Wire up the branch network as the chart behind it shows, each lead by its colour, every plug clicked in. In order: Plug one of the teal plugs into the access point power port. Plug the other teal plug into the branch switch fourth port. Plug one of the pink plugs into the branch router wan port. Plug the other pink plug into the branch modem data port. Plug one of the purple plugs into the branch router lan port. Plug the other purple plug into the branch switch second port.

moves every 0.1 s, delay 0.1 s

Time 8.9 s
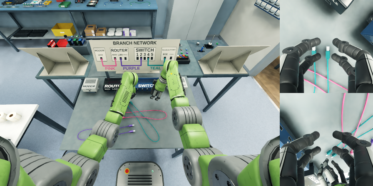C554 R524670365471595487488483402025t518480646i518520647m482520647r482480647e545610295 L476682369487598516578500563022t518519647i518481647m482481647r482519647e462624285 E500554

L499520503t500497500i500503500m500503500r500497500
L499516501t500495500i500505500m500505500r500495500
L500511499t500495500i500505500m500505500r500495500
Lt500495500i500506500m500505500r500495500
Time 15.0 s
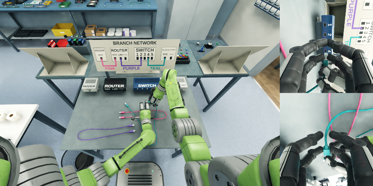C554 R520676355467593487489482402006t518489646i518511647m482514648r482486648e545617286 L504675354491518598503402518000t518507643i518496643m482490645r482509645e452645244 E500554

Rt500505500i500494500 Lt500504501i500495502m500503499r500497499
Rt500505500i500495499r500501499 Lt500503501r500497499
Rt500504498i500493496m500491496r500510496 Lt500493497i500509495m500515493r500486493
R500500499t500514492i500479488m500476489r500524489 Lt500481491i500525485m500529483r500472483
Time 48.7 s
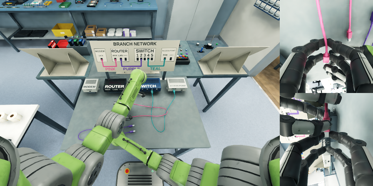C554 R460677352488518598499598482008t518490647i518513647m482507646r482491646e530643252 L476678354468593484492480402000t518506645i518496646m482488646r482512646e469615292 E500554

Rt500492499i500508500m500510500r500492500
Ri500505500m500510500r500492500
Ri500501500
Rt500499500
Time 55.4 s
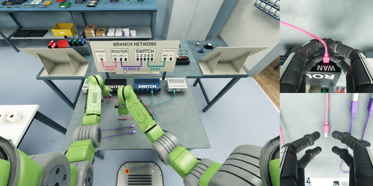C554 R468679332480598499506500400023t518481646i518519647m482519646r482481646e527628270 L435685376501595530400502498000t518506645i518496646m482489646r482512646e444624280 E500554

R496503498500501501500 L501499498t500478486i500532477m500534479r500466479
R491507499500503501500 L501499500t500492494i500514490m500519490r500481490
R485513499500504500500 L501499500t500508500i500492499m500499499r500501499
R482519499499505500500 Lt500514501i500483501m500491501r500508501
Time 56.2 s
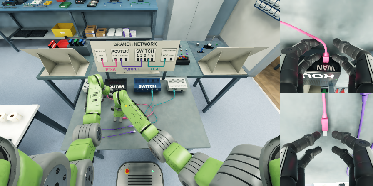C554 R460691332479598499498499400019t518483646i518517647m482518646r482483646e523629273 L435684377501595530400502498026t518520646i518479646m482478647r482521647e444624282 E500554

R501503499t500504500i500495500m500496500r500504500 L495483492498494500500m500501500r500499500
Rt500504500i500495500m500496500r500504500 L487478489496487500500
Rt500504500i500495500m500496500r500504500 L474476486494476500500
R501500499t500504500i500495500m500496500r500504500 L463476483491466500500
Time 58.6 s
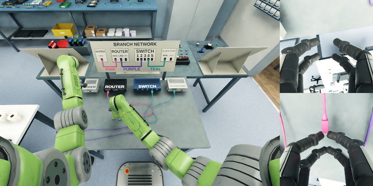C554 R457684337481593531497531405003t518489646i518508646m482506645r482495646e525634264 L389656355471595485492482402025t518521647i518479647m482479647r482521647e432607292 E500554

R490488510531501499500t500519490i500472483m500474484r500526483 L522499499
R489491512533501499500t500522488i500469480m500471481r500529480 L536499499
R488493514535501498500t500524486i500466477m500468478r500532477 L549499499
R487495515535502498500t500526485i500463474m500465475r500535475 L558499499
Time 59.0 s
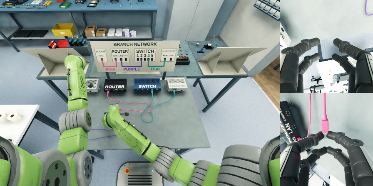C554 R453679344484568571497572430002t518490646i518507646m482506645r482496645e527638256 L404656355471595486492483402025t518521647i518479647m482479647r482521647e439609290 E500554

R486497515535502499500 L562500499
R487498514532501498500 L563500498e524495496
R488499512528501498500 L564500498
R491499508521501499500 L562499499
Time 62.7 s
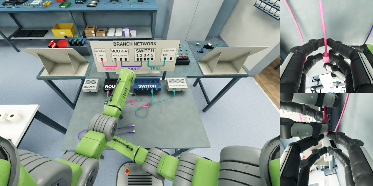C554 R445676353488517598498598483003t518489646i518508646m482506645r482495646e516638258 L460676354467593486493483402000t518505645i518494646m482487647r482512647e461616288 E500554

Rt500509496i500486494m500487494r500513494 Lt500475484i500535474
Rt500503499i500495498m500496498r500504498 Lm500540474r500460473
Rt500499500i500501500m500501500r500499500
Rt500499500i500501500m500501500r500499500
Rt500498500i500501500m500501500r500498500
Rt500498500i500502500m500502500r500498500
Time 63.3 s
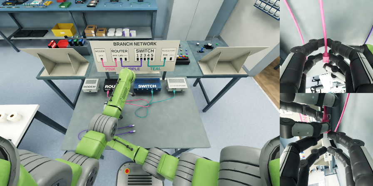C554 R445676353488517598499598483008t518487646i518510647m482508646r482493646e516638258 L460676354467593486493483402000t518504645i518495645m482487646r482511646e461616288 E500554

Rt500494500i500507500m500507500r500493500 L501499498
Ri500508500m500509500r500490500
Rt500497500i500506500 L501499499
hold
hold
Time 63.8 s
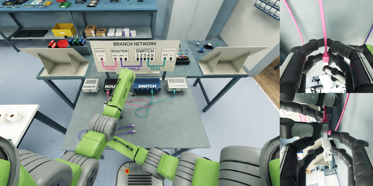C554 R445676353488517598499598483020t518482646i518517647m482516646r482484646e516638258 L460676354467593486493483402000t518504645i518495645m482487646r482511646e461616288 E500554

hold
R501499498t500499500i500502500m500502500r500498500
R500498491
R498496482i500501500
R496493469
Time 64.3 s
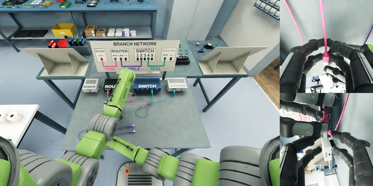C554 R445675350488517598499598483022t518481646i518519647m482519646r482481646e517639256 L460676354467593486493483402000t518504645i518495645m482487646r482511646e462616288 E500554

R497492459500499500500 L499499499500501499500
R507493460497495499500 L491499500500506498500
R519494467494490498500 L482499501500512496500
R535496480488484496500 L471499503500520494500
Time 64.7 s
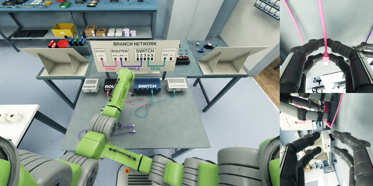C554 R446673335483521596501598479023t518481647i518519647m482519646r482481646e531642248 L457676355469594488486483402000t518504645i518495645m482487646r482511646e459617286 E500554

R548498492483481495500 L462499505500526492500
R552498494476487493500e538498486 L456499506500530492500e478502486
R549501491467496489500 L450499507501534492500
R543505488460502484500 L446500506503536493500
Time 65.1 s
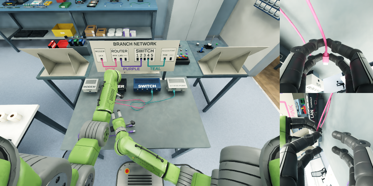C554 R465673330468552579516586451023t518481647i518519647m482519646r482481646e550642240 L439676358477597499447487417000t518504645i518495645m482487646r482511646e449619281 E500554

R539507486457509480500 L445500506504536494500
R536508485457513477500 L445500507505537495500
R534510486458515475500 L443500508507539497500
R528510489466514478500 L447502509508537499500
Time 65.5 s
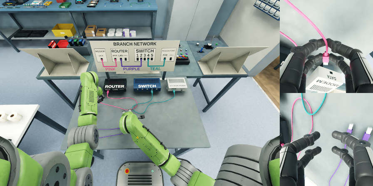C554 R484678323498594535525534409023t518481647i518519647m482519646r482481646e538635252 L416676362491599514409498458000t518504645i518495645m482487646r482511646e439619278 E500554

R520506493477511484500 L456505510507531500500
R512504495487507490500 L470510510505521500500
R506501497494503495500 L486514510503511500500
L497514508
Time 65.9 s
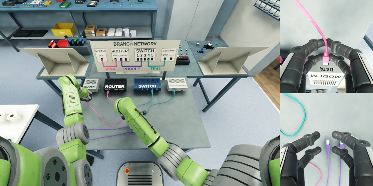C554 R492681319520598504517501401023t518481647i518519647m482519646r482481646e532630260 L399680367500597525400501497000t518504645i518495645m482487646r482511646e431619281 E500554

R501499499 L502510506
L503506503
hold
hold
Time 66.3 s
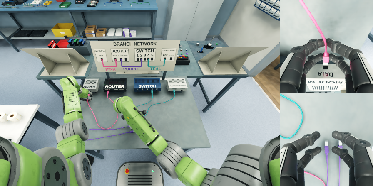C554 R492681319521598504516500401023t518481647i518519647m482519646r482481646e531629260 L398685369500597525400501498000t518504645i518495645m482487646r482511646e430619283 E500554

hold
L501498505502501501500
L501498509503501501500
L501498508
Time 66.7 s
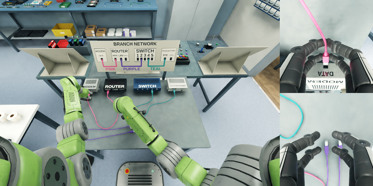C554 R492681319521598504516500401023t518481647i518519647m482519646r482481646e531629261 L398684372500596527400500499000t518504645i518495645m482487646r482511646e430619284 E500554

L501498505
L501498504
L501499504
L501499505
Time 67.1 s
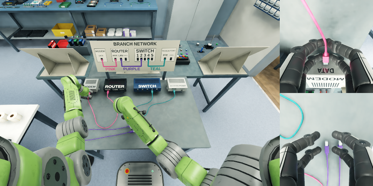C554 R492681319521598503516500401023t518481647i518519647m482519646r482481646e531629260 L398684374500596527400500499000t518504645i518495645m482487646r482511646e430618286 E500554

L501498505
L501499503
hold
L501498502
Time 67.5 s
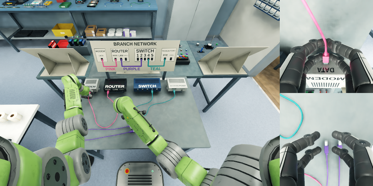C554 R492681319521598504516500401023t518481647i518519647m482519646r482481646e531629261 L398684376500596527400500499000t518504645i518495645m482487646r482511646e429618288 E500554

hold
hold
L500499503
L500498505
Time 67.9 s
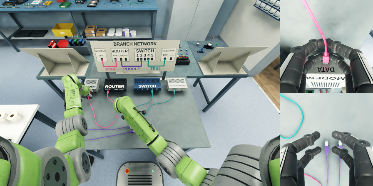C554 R492681319521598503516500401023t518481647i518519647m482519646r482481646e531629261 L398684376500596527400500499000t518504645i518495645m482487646r482511646e429617288 E500554

L501498508
L501498510
L500497512
L500498512
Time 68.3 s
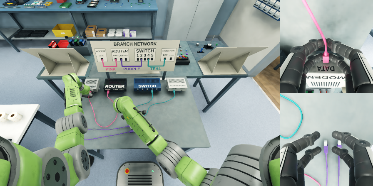C554 R492681320521598504516500401023t518481647i518519647m482519646r482481646e531630262 L398684379500596527400501499000t518504645i518495645m482487646r482511646e428616292 E500554

hold
hold
L500498504
L500498500
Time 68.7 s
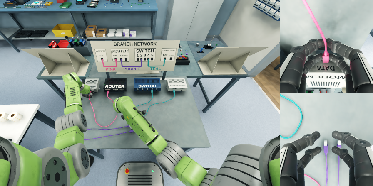C554 R492681320521598504516500401023t518481647i518519647m482519646r482481646e531630262 L398684379500596527400500499000t518504645i518495645m482487646r482511646e429616292 E500554

L501498498
L501498496
L501498496
hold
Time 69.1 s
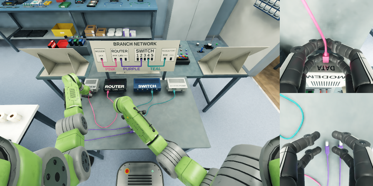C554 R492681319521598503516500401023t518481647i518519647m482519646r482481646e531629260 L398684377500596528400500499000t518504645i518495645m482487646r482511646e429617288 E500554

hold
R501506498 L501499500t500479486i500531478m500536477r500464477
R501514498500499500500 L501499502t500493495i500515491m500520490r500480490
R501520499 Lt500510500i500493499m500500498r500501498
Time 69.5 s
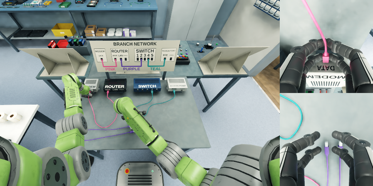C554 R492684319521598503517500401023t518481647i518519647m482519646r482481646e531631260 L398684377500596528400500499000t518505645i518495645m482487646r482511646e429617289 E500554

R501523499500499500500t500503500i500497500m500498500r500502500 Lt500516501i500485501m500492500r500509500
R500518500t500505500i500495500m500496500r500504500 Lt500514502i500483502m500492500r500510500
R501510500i500495500 L501497500t500508502i500488502m500492501r500509501
R501504499t500505500i500495500m500496500r500504500 L501493497i500495501m500497501r500504501
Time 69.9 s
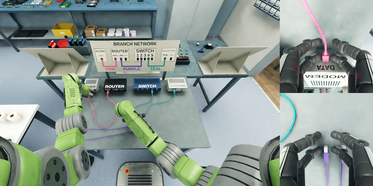C554 R491691319521598503518500402014t518485646i518515647m482517646r482484646e531633260 L398684378500596528400500499024t518520646i518480646m482479646r482520646e429617289 E500554

Rt500505500i500495500m500496501r500503501 L503489495500502500500r500500501
Rt500505500i500495500r500503501 L511485494497511501500m500501500r500499500
Rt500505500i500495500m500496501r500504501 L521482495494523503500i500501500
Rt500505500i500495500m500495500r500505500 L532486495491536504500
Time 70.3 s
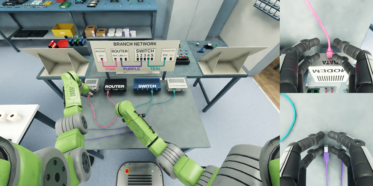C554 R491691320520598504518500402003t518491647i518510647m482514647r482487647e531633261 L403678376502597524401498516026t518521647i518479646m482479647r482521647e430615290 E500554

Rt500505500i500495500m500495500r500505500 L541491495489546503500m500501500
Ri500496500m500495500r500505500 L546493495489552501500
Rt500503498i500495497m500496498r500504498 L547493495489553498500
Rt500504497i500492496m500493497r500507497 L547493494490553495500
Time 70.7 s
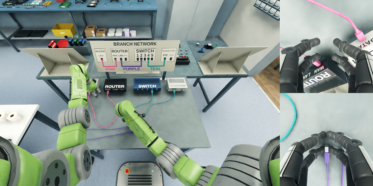C554 R491691319520598504518500402000t518494647i518507647m482511647r482489647e531633260 L422675373511599503439504579025t518521647i518480646m482480647r482521647e435607297 E500554

Rt500503498i500495497m500495498r500504498e500500500 L546493495492553492500e512486524
Rm500496499 L546493494494552490500e513493523
L544493495495549488500
L532495496496536490500
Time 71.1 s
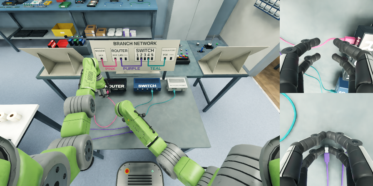C554 R491690319520598504518500402000t518494646i518506646m482510646r482490646e531633260 L442671371518596481514517598025t518521647i518480646m482480647r482521647e441599307 E500554

L519496497498521493500
L509498497499510496500
Rt500502499i500496498
hold
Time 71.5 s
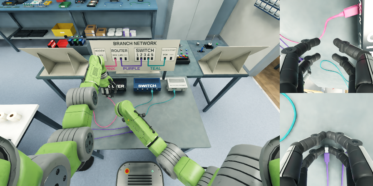C554 R491690319520598504518500402000t518494646i518506646m482510646r482490646e531633260 L447671370520595475534517592025t518521647i518480646m482480647r482521647e442596310 E500554

hold
R503501499
R503498500501500499500
R500491503506502497500
R496484507513506495500
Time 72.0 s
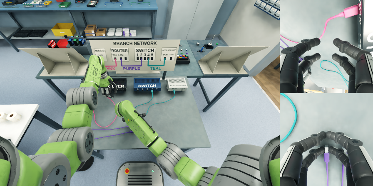C554 R491689320522597507516503401000t518493646i518506646m482511646r482489646e531632259 L446671370520595475534517592025t518521647i518480646m482480647r482521647e442596309 E500554

R492481512522509493500
R489482516529511491500 L502499497
R488485518531512492500e491501498 L508496493e504507494
R487488519532511494500e485502498 L516493487e508513486
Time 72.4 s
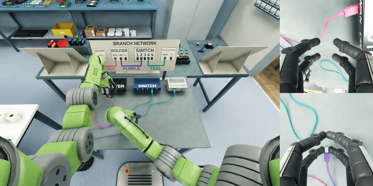C554 R487681328536585538503540408000t518493646i518506646m482510646r482489646e526633258 L448670369520595475534517593025t518521647i518480646m482480647r482521647e443597308 E500554

R488491520533510495500e483505499 L524492480
R488494521534509496500 L529492476
R487496522534507497500 L524494480
R486497523535505498500 L515498487499499500500
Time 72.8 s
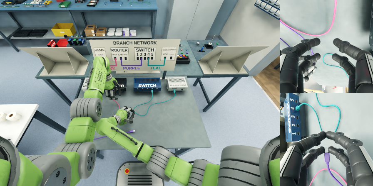C554 R482677339549554568496579439000t518493646i518506646m482511646r482489646e518633259 L458666361520595476534516593025t518521647i518480646m482480647r482521647e448602298 E500554

R487498523533503500500 L507500494
R489499521529502500500
R493500515521501500500
R496499508513500500500
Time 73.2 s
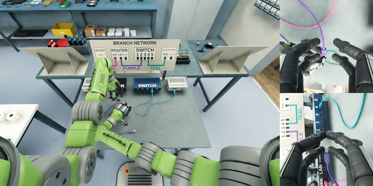C554 R477675348552519583495598480000t518493646i518506646m482511646r482489646e507630263 L460667359520595475533517593025t518521647i518480646m482480647r482521647e449602297 E500554

R500499502506500501500e493495504 Le500508502
hold
R502500499500500500500
hold
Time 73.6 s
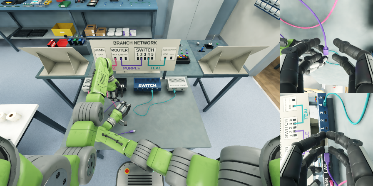C554 R476675349552517584495598484000t518493646i518506646m482511646r482489646e504629265 L460666359520595475533517593025t518521647i518480646m482480647r482521647e449604297 E500554

Rt500502499
hold
hold
Ri500497499
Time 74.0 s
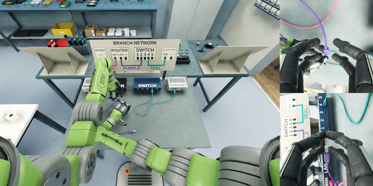C554 R476675349552517583495598483000t518493646i518506646m482511646r482489646e504629264 L460667359520595475533517593025t518521647i518480646m482480647r482521647e449604297 E500554

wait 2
L501500499
L503504497500499499500
L505509495499497498500
L507515493499496498500
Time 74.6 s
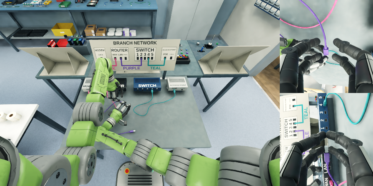C554 R476675349552517583495598483000t518493646i518507646m482511646r482489646e504629265 L461668359522594475532517593025t518521647i518480646m482480647r482521647e449606297 E500554

L507516492500496498500t500497500i500502500m500503500r500497500
L506513494500498499500t500495500i500504500m500505500r500495500
L503509496t500495500i500504500m500505500
L502503498t500495500i500504500m500505500r500495500
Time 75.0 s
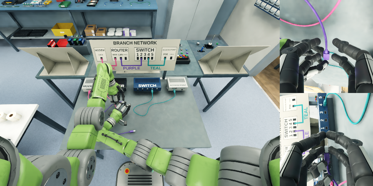C554 R476675349552517583495598483000t518493646i518507646m482510646r482489646e504629265 L463674356525594475528518594019t518517647i518482646m482483647r482518647e449610295 E500554

Lt500495500i500504500m500505500r500495500
Lt500495500i500504500m500505500r500495500
L501500499t500495500i500504501m500501500r500499500
Lt500495499i500504500r500500499
